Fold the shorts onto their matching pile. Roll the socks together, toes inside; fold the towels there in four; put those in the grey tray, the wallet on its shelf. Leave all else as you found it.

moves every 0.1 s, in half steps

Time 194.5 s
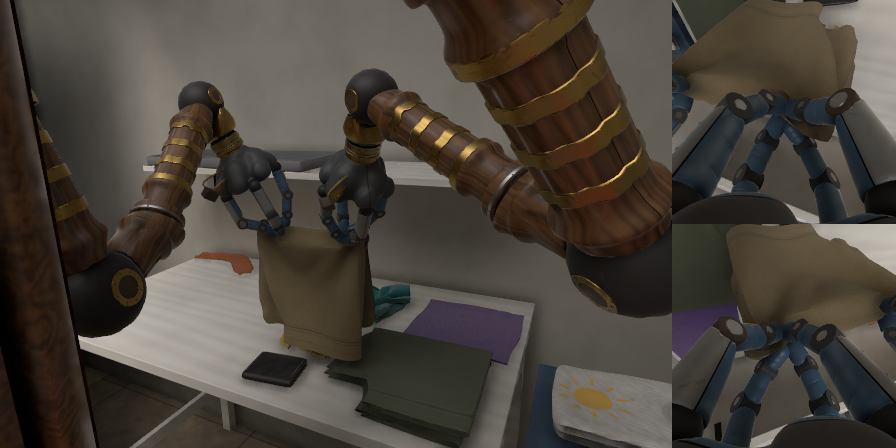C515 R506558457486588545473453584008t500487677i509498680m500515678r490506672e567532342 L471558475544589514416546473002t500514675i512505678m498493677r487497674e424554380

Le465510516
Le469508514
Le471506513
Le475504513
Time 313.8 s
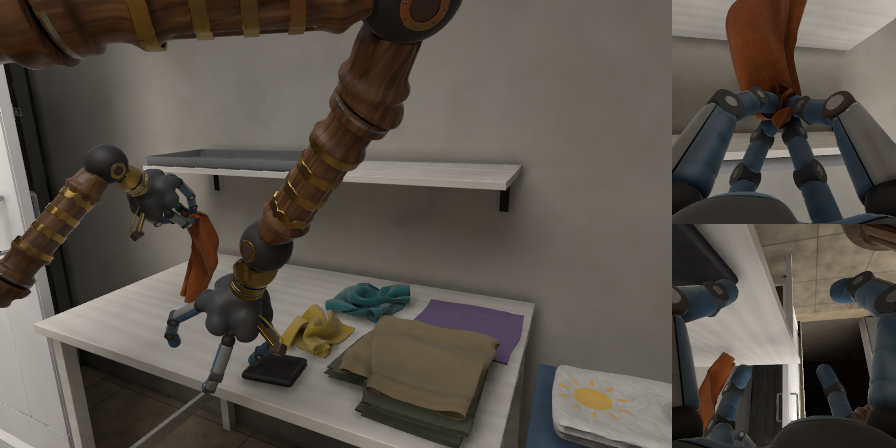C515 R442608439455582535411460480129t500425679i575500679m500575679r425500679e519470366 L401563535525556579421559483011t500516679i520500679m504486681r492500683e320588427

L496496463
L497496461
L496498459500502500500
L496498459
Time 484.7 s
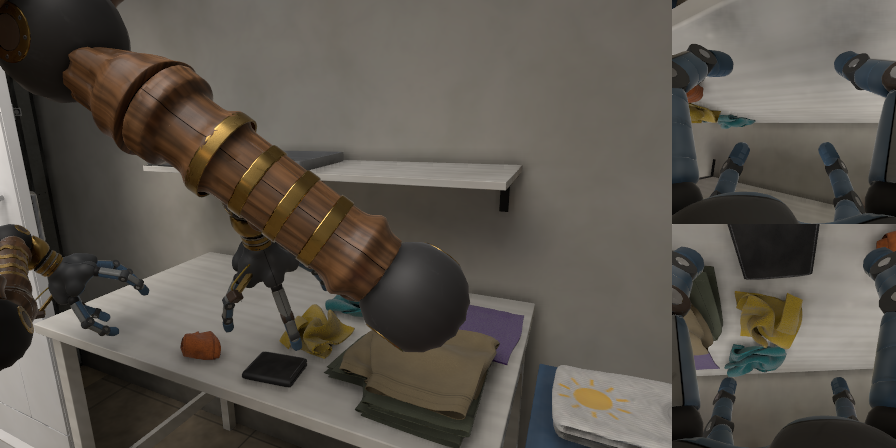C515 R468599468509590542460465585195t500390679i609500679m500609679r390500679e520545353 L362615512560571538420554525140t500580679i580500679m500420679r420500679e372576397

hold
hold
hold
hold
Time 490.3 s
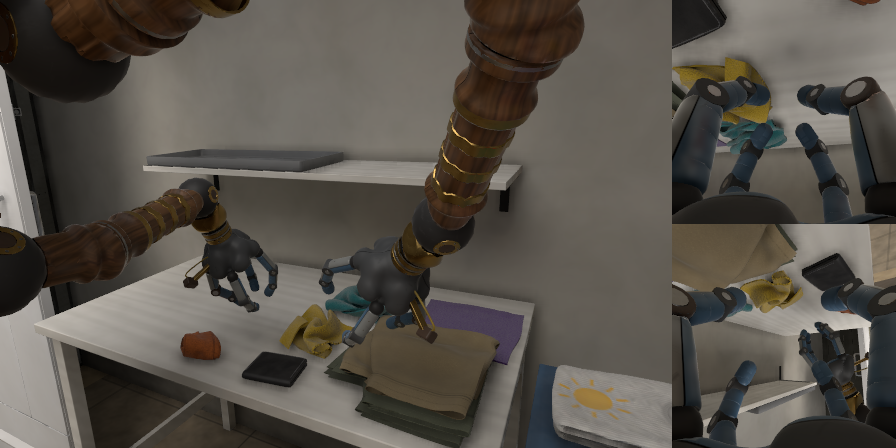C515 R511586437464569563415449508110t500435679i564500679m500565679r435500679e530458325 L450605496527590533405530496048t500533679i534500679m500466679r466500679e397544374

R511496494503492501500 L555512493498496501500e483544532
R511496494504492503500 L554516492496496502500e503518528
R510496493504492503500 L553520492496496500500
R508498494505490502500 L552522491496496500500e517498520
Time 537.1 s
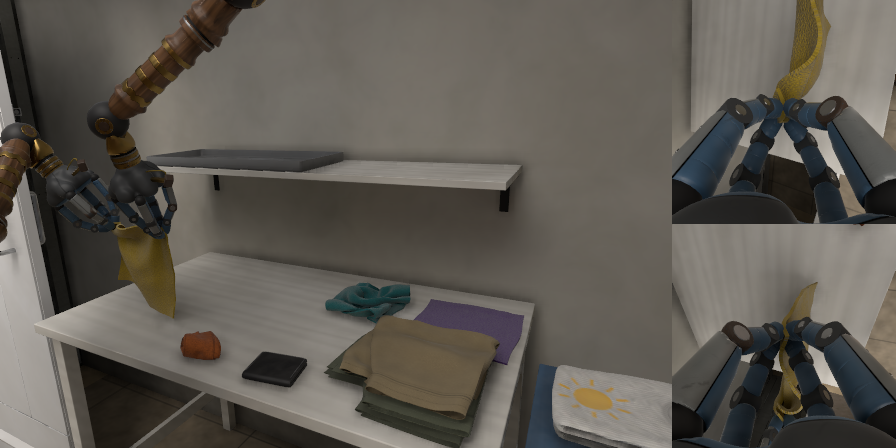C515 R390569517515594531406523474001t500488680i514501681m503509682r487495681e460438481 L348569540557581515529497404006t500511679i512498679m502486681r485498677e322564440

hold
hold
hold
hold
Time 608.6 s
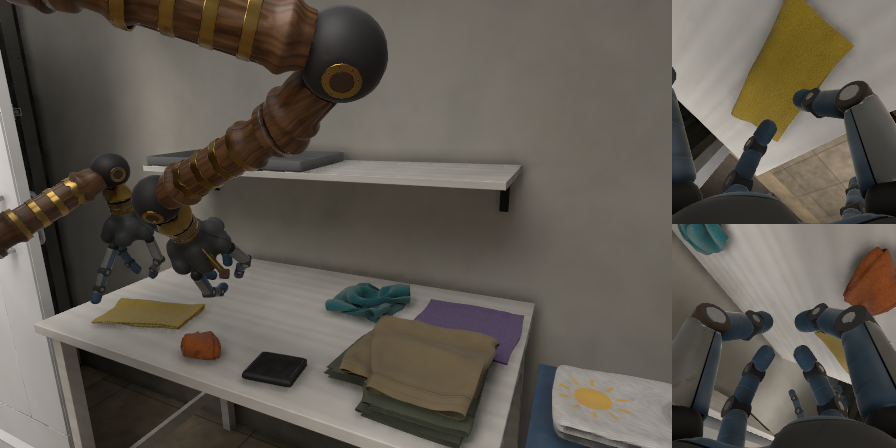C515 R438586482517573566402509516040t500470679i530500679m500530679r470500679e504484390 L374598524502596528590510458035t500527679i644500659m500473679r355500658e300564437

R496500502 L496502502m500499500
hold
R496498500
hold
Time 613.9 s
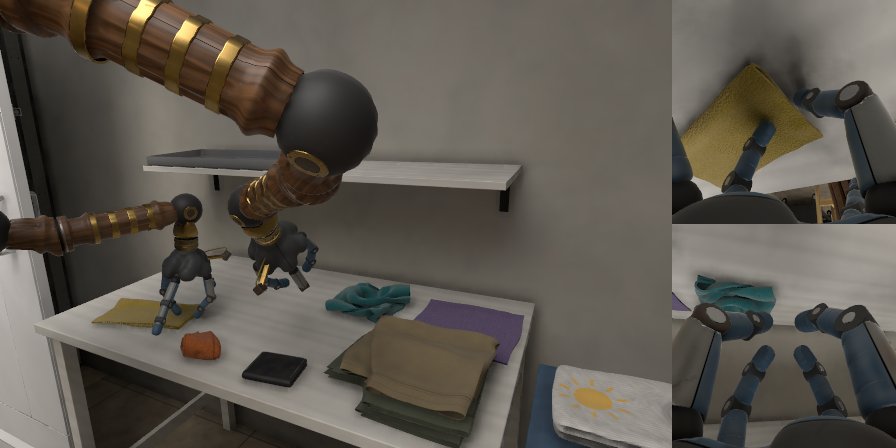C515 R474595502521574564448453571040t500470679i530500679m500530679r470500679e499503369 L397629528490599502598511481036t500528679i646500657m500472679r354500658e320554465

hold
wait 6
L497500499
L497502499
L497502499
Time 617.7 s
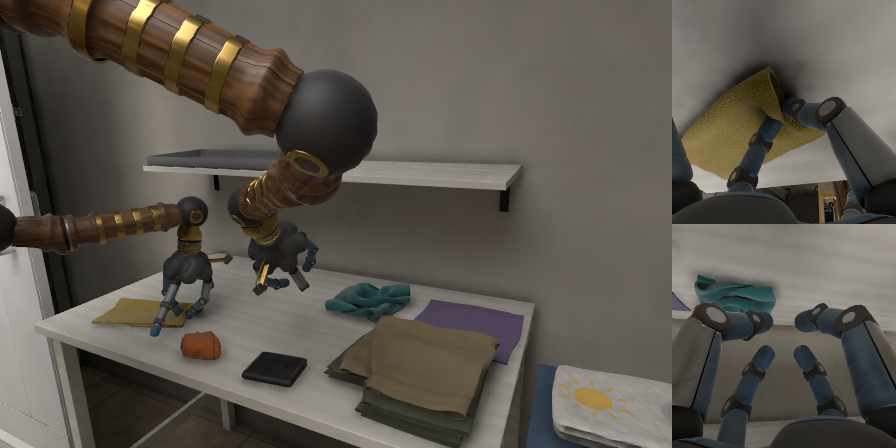C515 R474595502521574564448453571040t500470679i530500679m500530679r470500679e499503369 L396630528481598503596519482008t500511680i646500657m500483679r354500658e322552467

L495502498502500504500t500494499
L495500498501500502500t500494500
Lt500493500
L497502499t500493499m500504498
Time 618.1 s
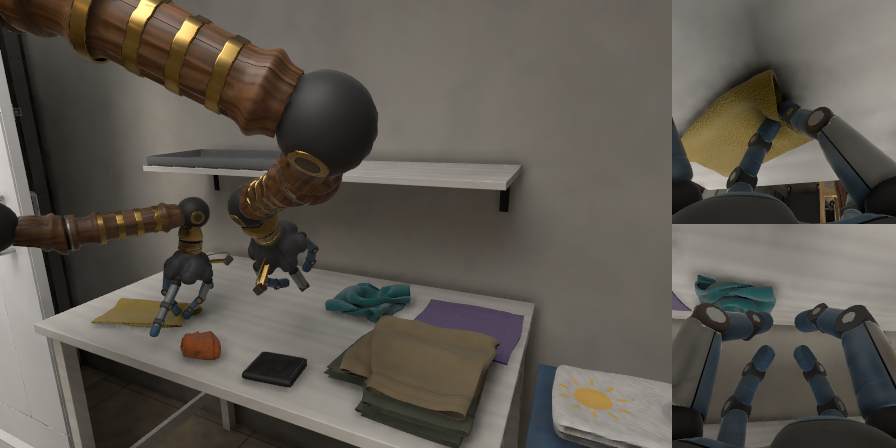C515 R474595502521574564448453571040t500470679i530500679m500530679r470500679e499503369 L395630528480598504596521482005t500506681i646500657m500481679r354500658e323552467

Lt500492494i496500504m500512494r504500503
Lt500489491i493500506m500519490r508500506
L496502500t500487490i492500506m500522488r508500506
Li492500506m500520490r508500506
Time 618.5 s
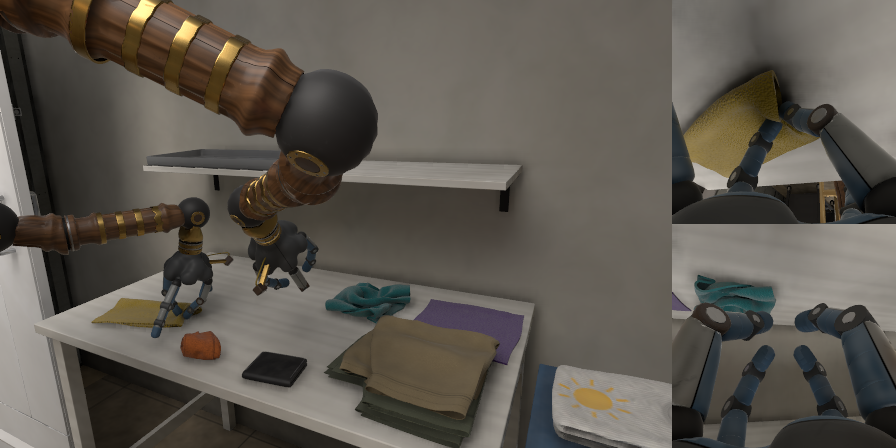C515 R474595502521574564448453571040t500470679i530500679m500530679r470500679e499503369 L395630528480598504596521482002t500506679i638500663m500484678r362500663e323552467

Li492500506m500519490r508500506
Lt500486492i492500505r508500505
Li492500505r508500505
Li492500505r508500505
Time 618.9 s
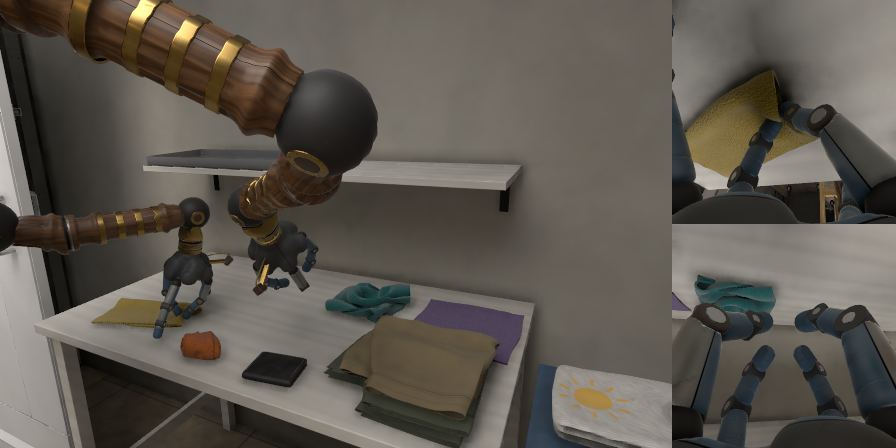C515 R474595502521574564448453571040t500470679i530500679m500530679r470500679e499503369 L395630528480598504596521482002t500506680i629500670m500484678r371500670e323552467

Li492500505r508500504
L497496499i491500505r508500504
L496494500i491500504r507500504
L492490502500500496500i493500503
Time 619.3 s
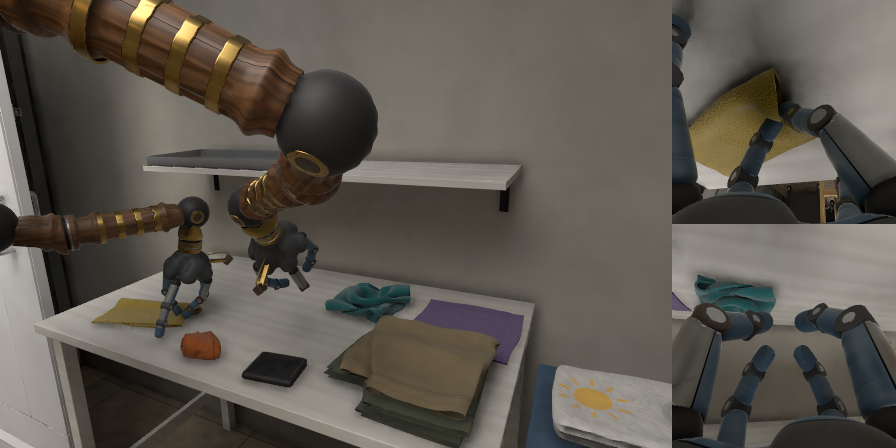C515 R474595502521574564448453571040t500470679i530500679m500530679r470500679e499503369 L395630528480598504596521482002t500506680i620500675m500484678r380500674e323552467

L489484501499500494500r505500503
L488480499
L490480498500500496500
L491482500499500494500
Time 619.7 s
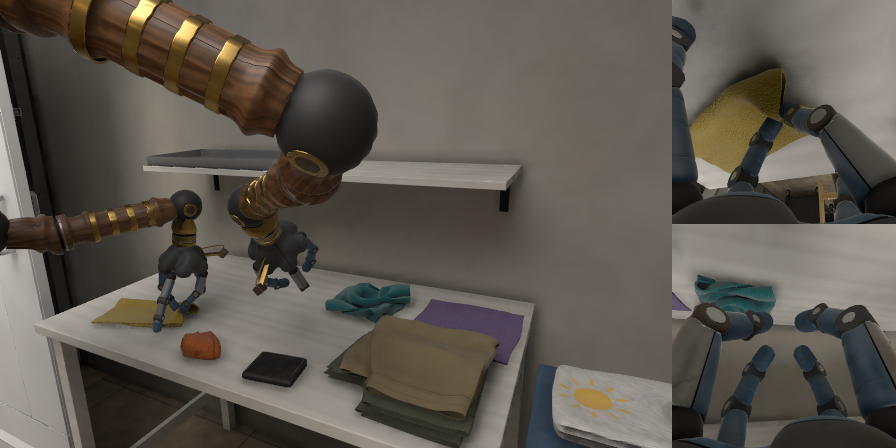C515 R474595502521574564448453571040t500470679i530500679m500530679r470500679e499503369 L393625529484599504597516481002t500506680i616500676m500484678r384500677e320554465

L492484502
L492486502499500498500
L493490499499500498500
L495494498
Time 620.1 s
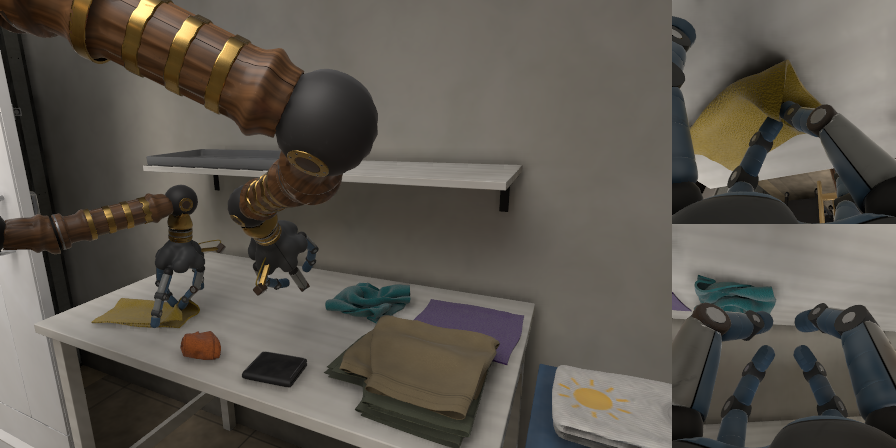C515 R474595502521574564448453571040t500470679i530500679m500530679r470500679e499503369 L392623529486599503597514481002t500506680i616500676m500484678r384500677e318554464

L497496499
hold
hold
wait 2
L501500497
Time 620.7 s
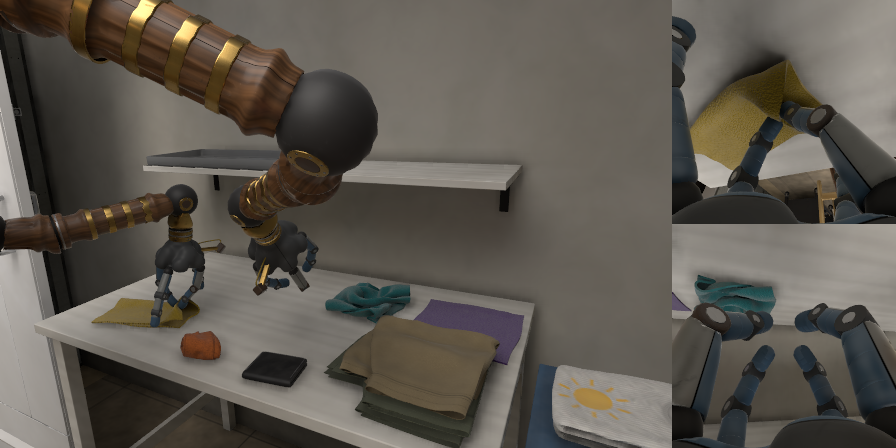C515 R474595502521574564448453571040t500470679i530500679m500530679r470500679e499503369 L392623529486599503597514481002t500506680i616500676m500484678r384500677e318554464

L505502497
L511506494501500502500
L513508495
L513510495502502504500
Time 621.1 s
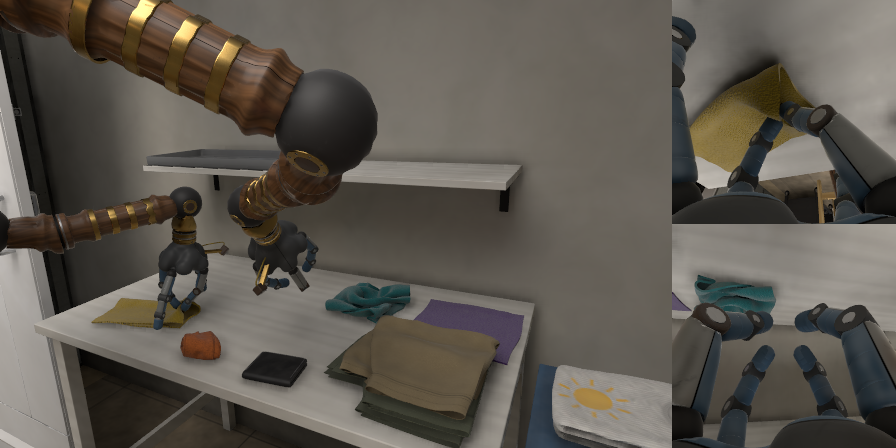C515 R474595502521574564448453571040t500470679i530500679m500530679r470500679e499503369 L394624528485599503597515481002t500506680i616500676m500484678r384500677e320554465

L512510496500502504500
L510510497500500504500
L508510498502500504500
L505508497501500502500
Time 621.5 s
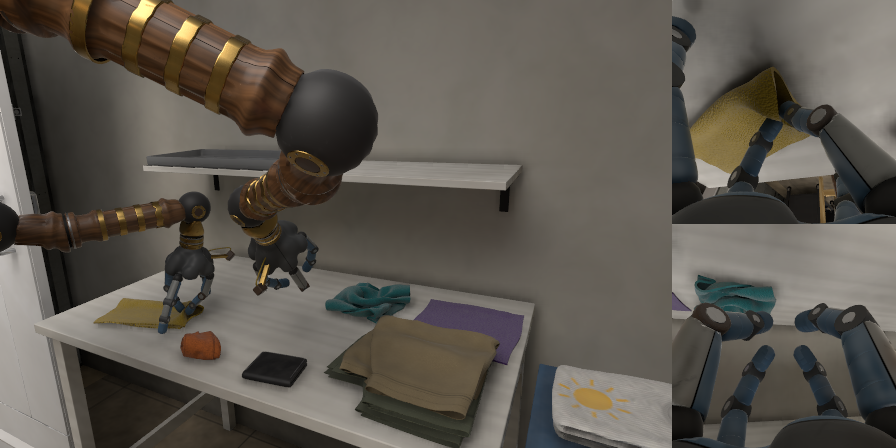C515 R474595502521574564448453571040t500470679i530500679m500530679r470500679e499503369 L398627528481598504596519481002t500506680i616500676m500484679r384500677e324552467

L503504496501500502500
hold
hold
hold
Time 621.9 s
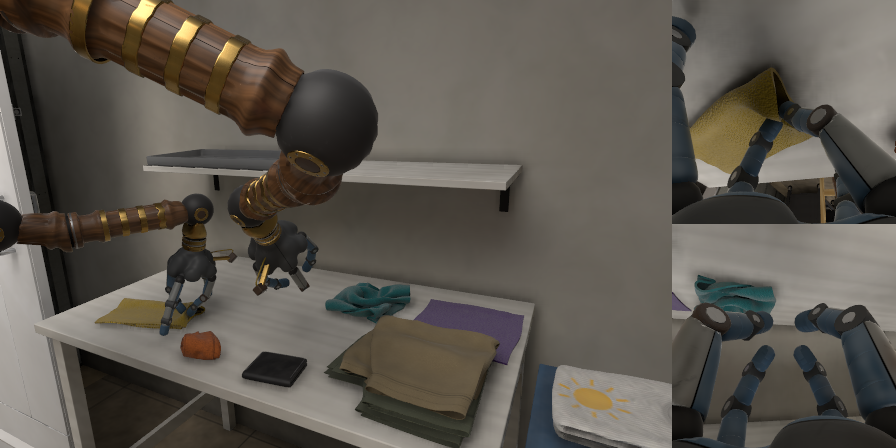C515 R474595502521574564448453571040t500470679i530500679m500530679r470500679e499503369 L398628528480598504596521481002t500506680i616500676m500484679r384500677e325551467

L496500500499500498500t500487492m500518490r499500500
Lt500497496i508500496m500509494r491500495
L497498499499500498500t500514499i520500489m500494499r483500491
Lt500523500i524500486m500485501r479500487
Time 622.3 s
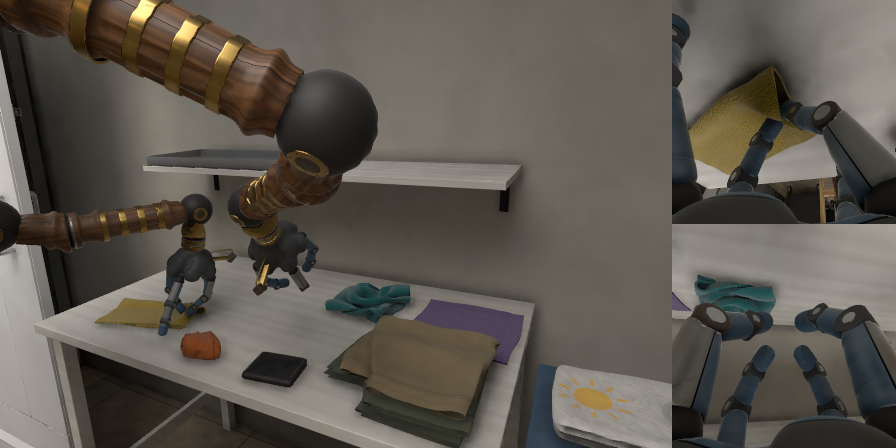C515 R474595502521574564448453571040t500470679i530500679m500530679r470500679e499503369 L398628528481598504596520481004t500508679i620500675m500485678r380500675e324551467

L497496499501500497500t500523501i520500486m500482502r481500487
Lt500515500i512500490r486500489
L496498500499500498500t500505499m500495500r491500493
L496498500498500496500t500501500i503500497
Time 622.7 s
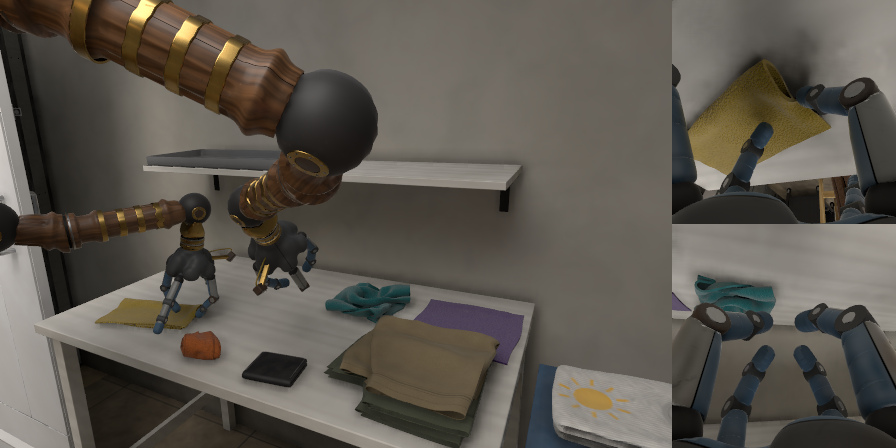C515 R474595502521574564448453571040t500470679i530500679m500530679r470500679e499503369 L398628528482598504596518481045t500532679i641500662m500468679r356500659e324552467

hold
L497496499
L497494499501498497500i503500497
L496494500i503500497
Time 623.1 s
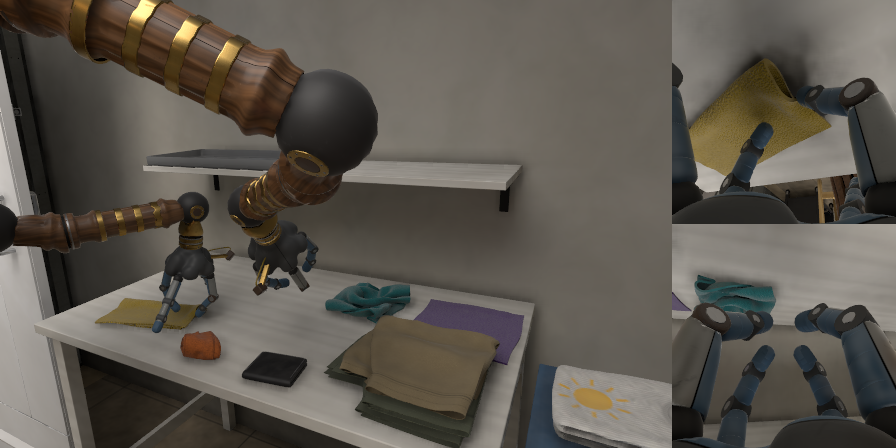C515 R474595502521574564448453571040t500470679i530500679m500530679r470500679e499503369 L398627528484599503597516481045t500532679i639500664m500468679r354500658e323552466

L496496500499500498500i503500497
L496496500
L493496499499500498500i505500496
L493494499
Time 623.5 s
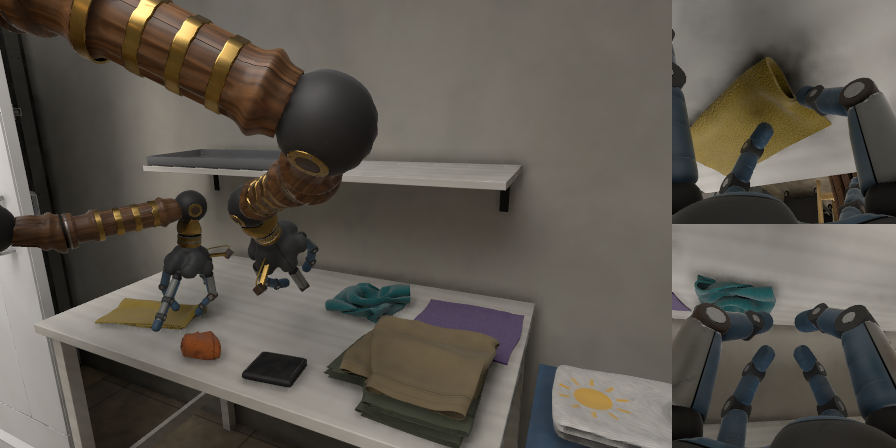C515 R474595502521574564448453571040t500470679i530500679m500530679r470500679e499503369 L397626528485599502597515481045t500532679i637500665m500468679r354500658e322553466

L495494498501500497500
L496494500i505500496
L496498500499500498500i505500496
hold
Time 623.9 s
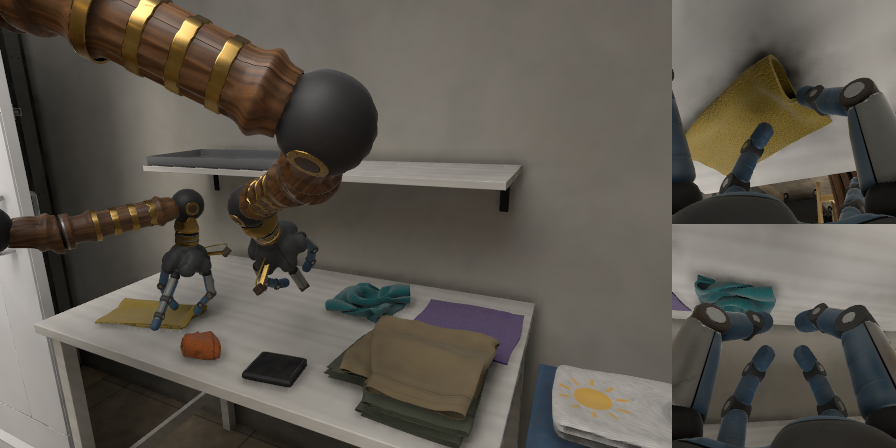C515 R474595502521574564448453571040t500470679i530500679m500530679r470500679e499503369 L397626528487599502597514481045t500532679i644500660m500468679r354500658e321553465

L497498499
Li502500498
hold
L501500497
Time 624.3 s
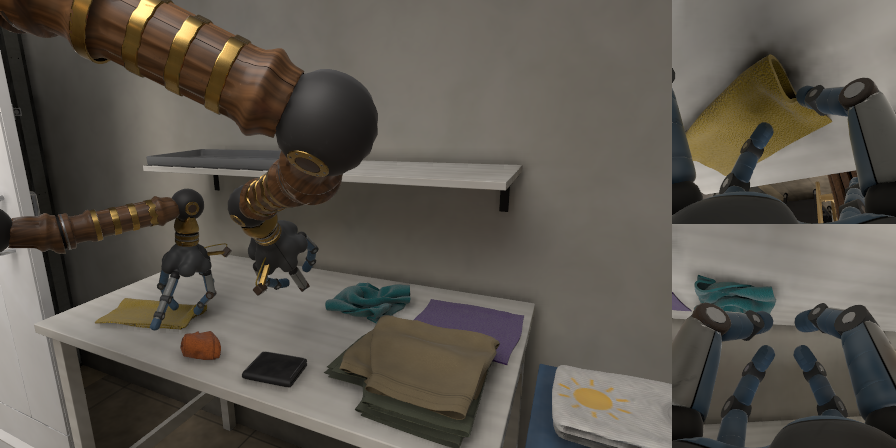C515 R474595502521574564448453571040t500470679i530500679m500530679r470500679e499503369 L397626528487599502597514481045t500532679i644500659m500468679r354500658e321553465

L504500495
L507504496
L505508497
L503510496
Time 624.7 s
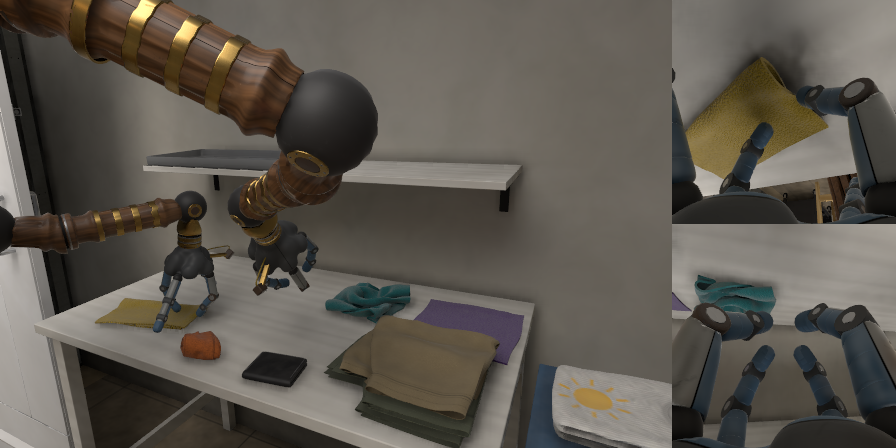C515 R474595502521574564448453571040t500470679i530500679m500530679r470500679e499503369 L399627527486599502597514481045t500532679i644500659m500468679r354500658e322553466

L501510497501500497500
L497508499
L497506499
L497502499
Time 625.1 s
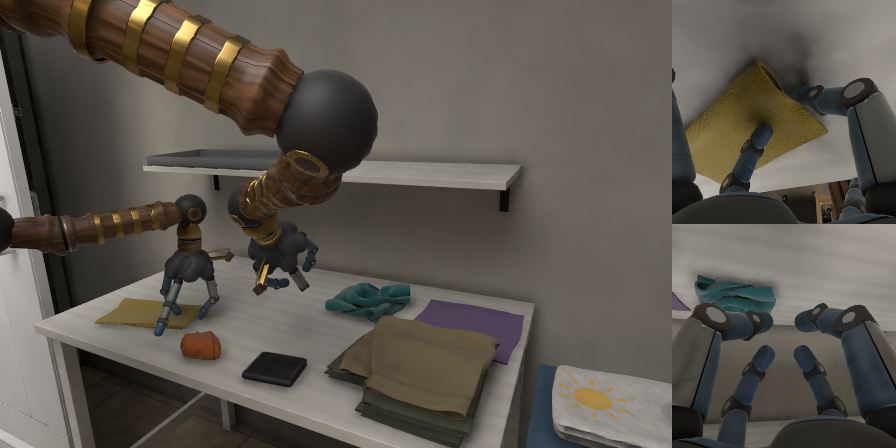C515 R474595502521574564448453571040t500470679i530500679m500530679r470500679e499503369 L399629527487599502597513481045t500532679i644500659m500468679r354500658e322553465

hold
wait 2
L497502499
L497504499
L497504499
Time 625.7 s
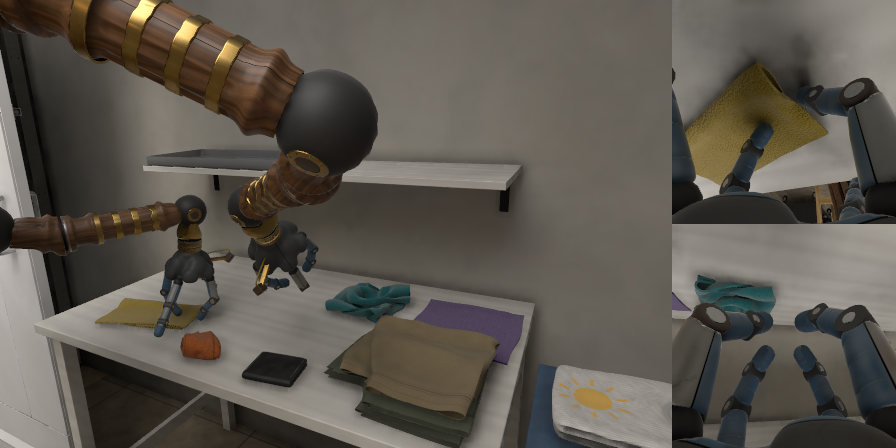C515 R474595502521574564448453571040t500470679i530500679m500530679r470500679e499503369 L399630527487599502597513481044t500532679i644500659m500468679r354500658e322553465

L497506499
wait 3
Lt500502501
L495504498501500502500
Lm500501501
Lt500503501
hold
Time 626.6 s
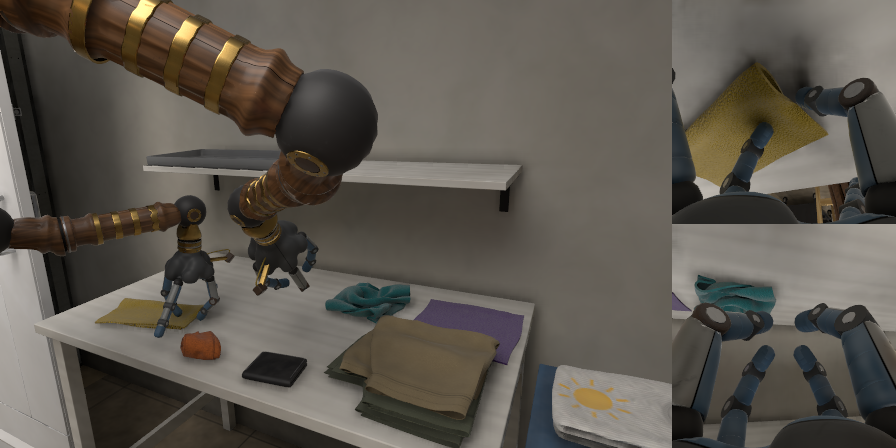C515 R474595502521574564448453571040t500470679i530500679m500530679r470500679e499503369 L399630527488599503597512481043t500531678i644500659m500468679r354500658e322553465

Lm500501500
L494504501500500500500
L494506501499500498500
Lm500500499
hold
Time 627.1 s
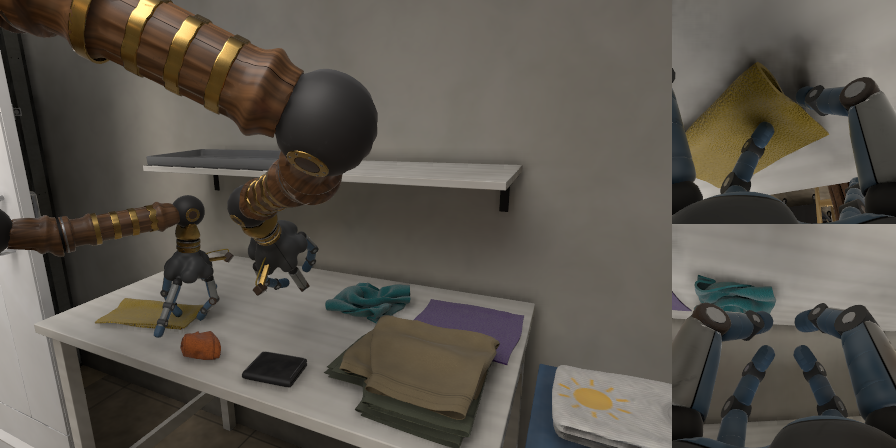C515 R474595502521574564448453571040t500470679i530500679m500530679r470500679e499503369 L399630527489599502598511481043t500531678i644500659m500469679r354500658e321553465

L496504500t500503502
hold
hold
Lm501499500
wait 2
L494506501500500500500
L494506501499500498500m500500501
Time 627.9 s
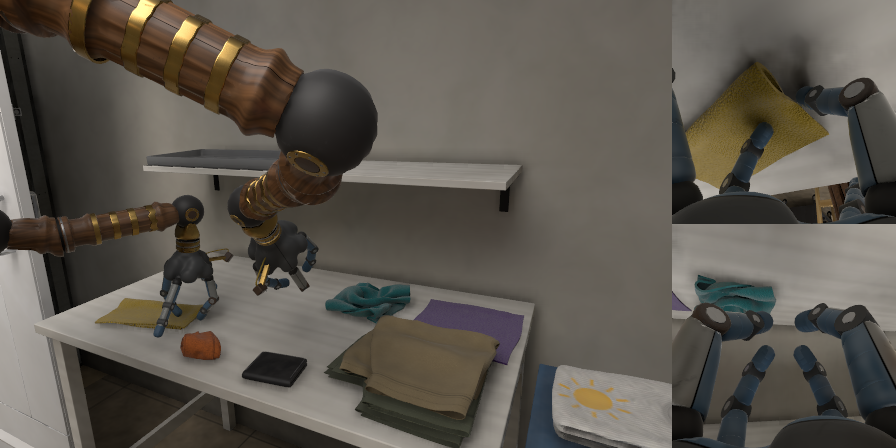C515 R474595502521574564448453571040t500470679i530500679m500530679r470500679e499503369 L399630527490600502598510481044t500531679i644500659m500468678r354500658e321553465

L492506502499498498500
hold
hold
L496504500m500498501
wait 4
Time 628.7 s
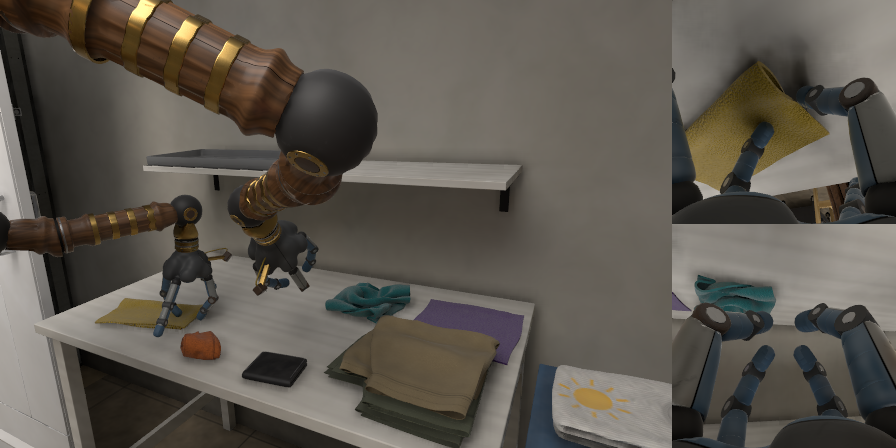C515 R474595502521574564448453571040t500470679i530500679m500530679r470500679e499503369 L398630528491600501598509481043t500532679i644500659m500469679r354500658e320554464

L496506500500500500500
L496506500500500496500m500497501
L496506500500500496500
hold
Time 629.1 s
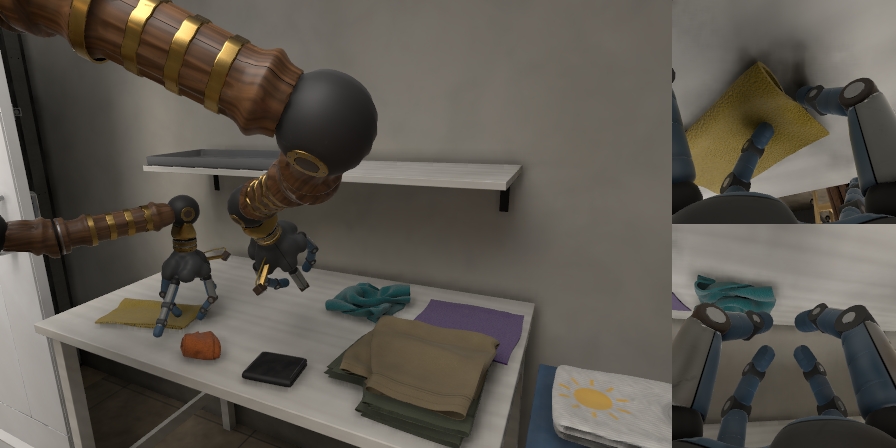C515 R474595502521574564448453571040t500470679i530500679m500530679r470500679e499503369 L398630528494600501598506481043t500532679i644500659m500469679r354500658e319554464

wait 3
L496504500m501497501
hold
Lm501496501
Lt500502500
L496506500501500497500
L496508500500500496500m501496502
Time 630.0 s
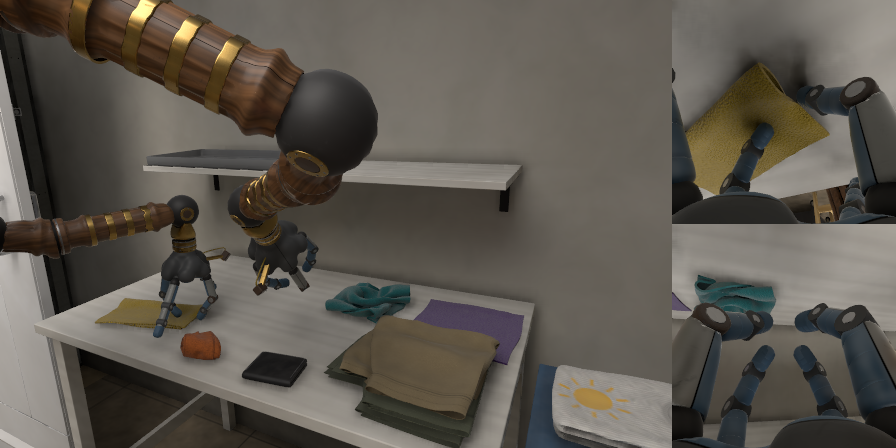C515 R474595502521574564448453571040t500470679i530500679m500530679r470500679e499503369 L398630528495600501598505481044t500532679i644500659m499469678r354500658e319555463

L496508500499500494500
L496506500
Lt500500501
L497506499t500499500
Lt500498500m503495503
hold
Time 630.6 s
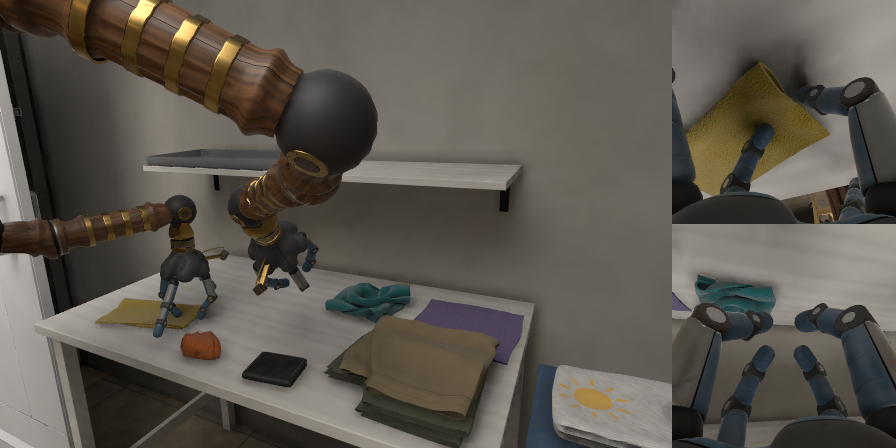C515 R474595502521574564448453571040t500470679i530500679m500530679r470500679e499503369 L398630528496600501598504481044t500532679i644500659m499469678r354500658e318555463

hold
L497506499500500500500m503495503
L499506498499500503500
hold
L499508498m503495503
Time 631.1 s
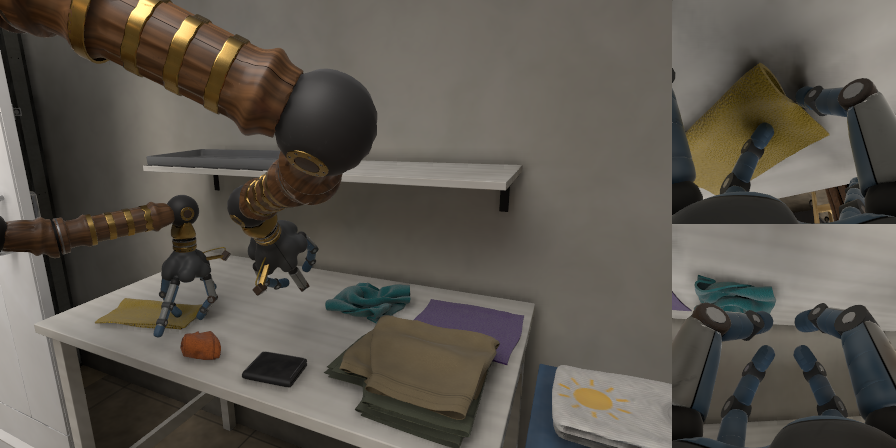C515 R474595502521574564448453571040t500470679i530500679m500530679r470500679e499503369 L398630528494600501598506481043t500531679i644500659m499468679r354500658e319554464

Lt500501500
L496506497m504496503
hold
L497506499
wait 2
Lt500497500i502500498m502502501
L494506501499502498500t500495500m501506500
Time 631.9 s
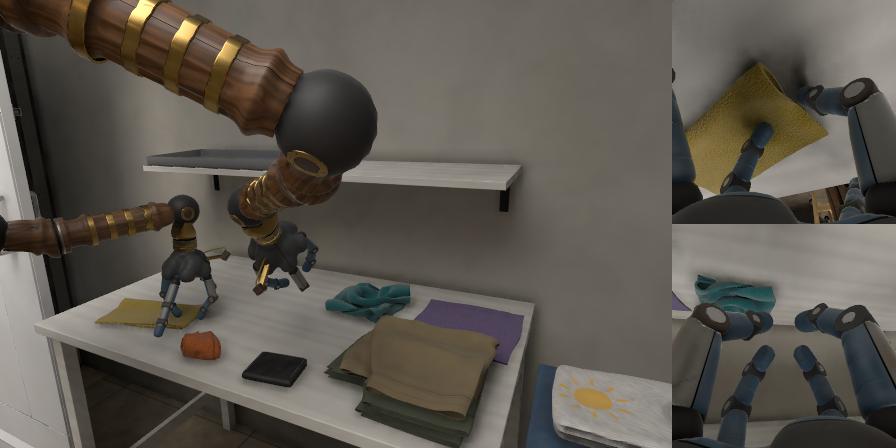C515 R474595502521574564448453571040t500470679i530500679m500530679r470500679e499503369 L399630528494600501598506481044t500531679i644500659m500468680r354500658e319554464

L491506500t500495500m500503500
L491506500501502497500t500495500m500500499
L493506499502502499500t500495500
L493504499t500495500
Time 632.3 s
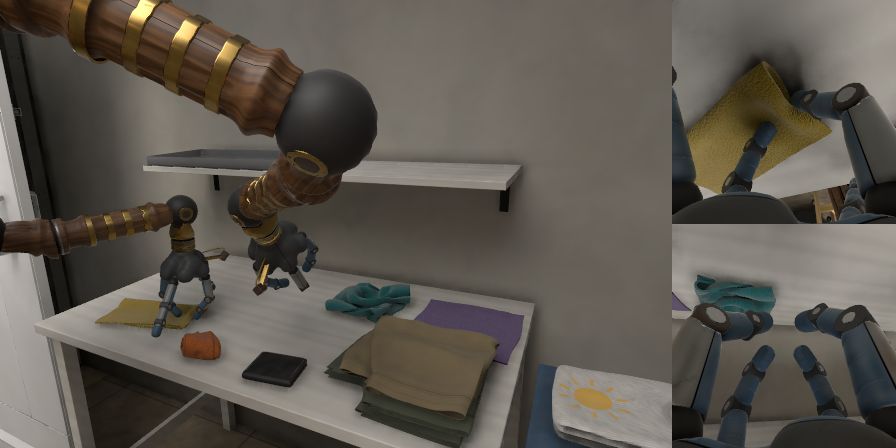C515 R474595502521574564448453571040t500470679i530500679m500530679r470500679e499503369 L397630528494600501598506480032t500524679i643500660m499473677r354500658e319555463

L491504500501500502500t500495500
L489504501499500503500t500495500
L488504499499500503500t500495500
L488506499500500504500t500495500
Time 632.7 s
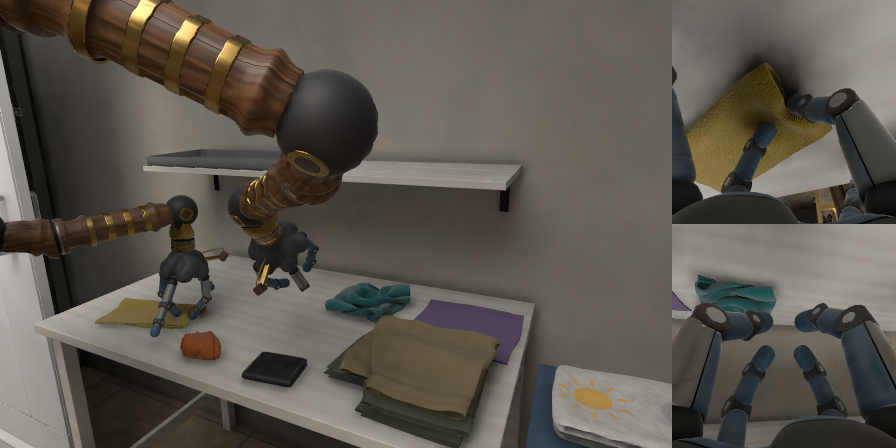C515 R475595502521574564448453571040t500470679i530500679m500530679r470500679e499503369 L396630528493600501598507480026t500519679i643500660m499473677r354500658e319555463

Lt500495500
L491504500500500504500t500496501
L488504499501500506500t500496501
L490504498502500508500t500496500
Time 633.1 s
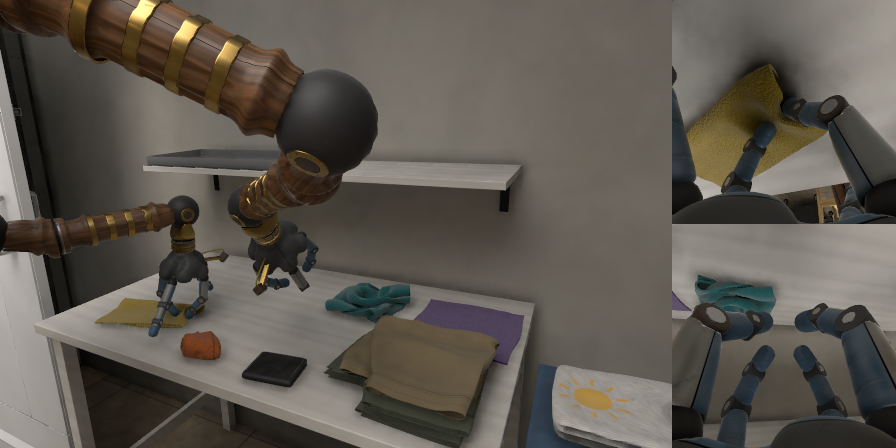C515 R474595502521574564448453571040t500470679i530500679m500530679r470500679e499503369 L395630529490599502598510480020t500512679i643500660m499473677r354500658e319554464

L490506498502500508500t500495500
L493504499501500506500t500495500
L495504498t500496501
Lt500496501
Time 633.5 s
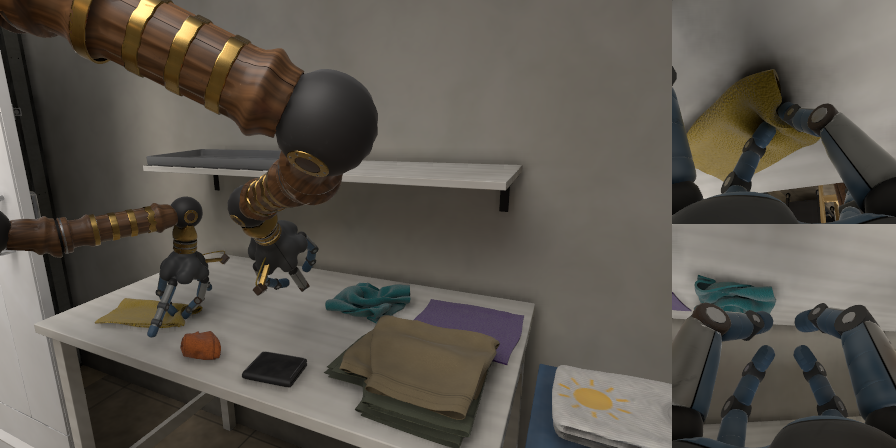C515 R474595502521574564448453571040t500470679i530500679m500530679r470500679e499503369 L394631529485599503597515481013t500505679i643500660m499472678r354500658e320554465

L495504498t500496498i502500498m501506498r501500501
L493506499t500492493i498500502m501514494r505500504
Lt500488491i494500505m500520491r509500507
Lt500489492i492500507r508500506
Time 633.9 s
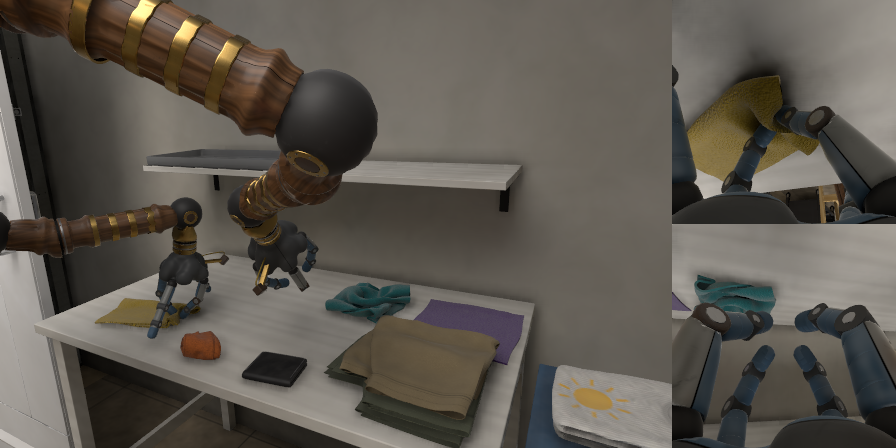C515 R474595502521574564448453571040t500470679i530500679m500530679r470500679e499503369 L394631529485599503597515481006t500501676i640500663m500475676r359500662e320554465

Li492500506r508500506
L499504498i493500505r508500506
Li494500504r508500505
L497504499i494500504r508500505
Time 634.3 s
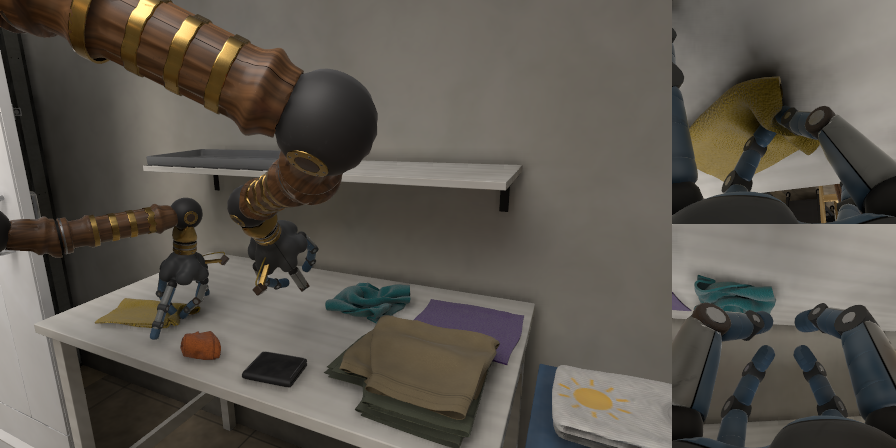C515 R474595502521574564448453571040t500470679i530500679m500530679r470500679e499503369 L394631529485599503597516481005t500500676i632500669m500475676r368500668e321554465

L497504499500500500500r508500505
Li496500502r508500505
Li498500501r508500504
Lt500490494i498500501r505500502
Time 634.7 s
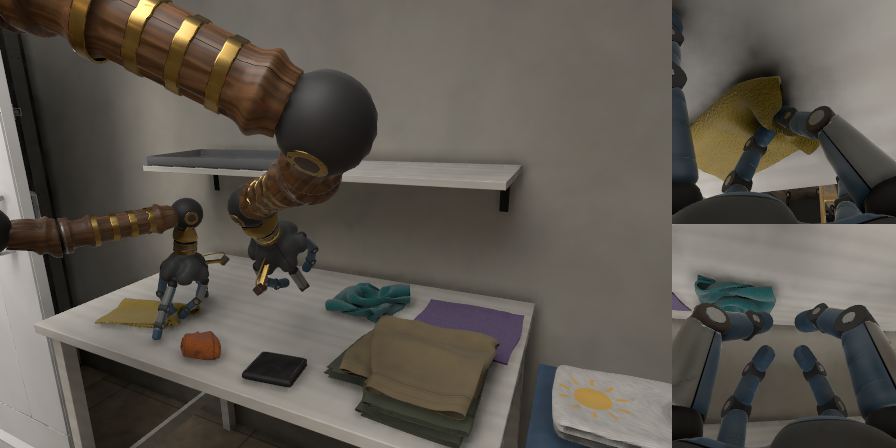C515 R474595502521574564448453571040t500470679i530500679m500530679r470500679e499503369 L394631529484599503597516481005t500500676i625500673m500475676r379500675e321554465

L497498499i496500502r503500501
L496498500r504500501
L493498499
L491490500500500496500i497500501
